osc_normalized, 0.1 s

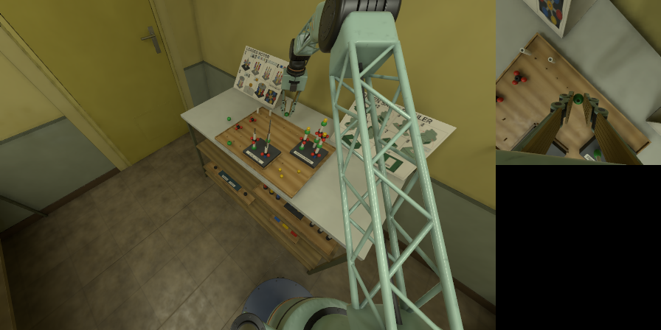R 962 404 116, 1 0 -100, 28 -96 0, 26. Base. Camera 47 241 784, 54 25 -80, 42 -91 0

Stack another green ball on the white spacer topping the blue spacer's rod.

[-0.068, 0.000, 0.122, 0.000, 0.000, 0.000, 0.75, 0.000, 0.000, 0.000]
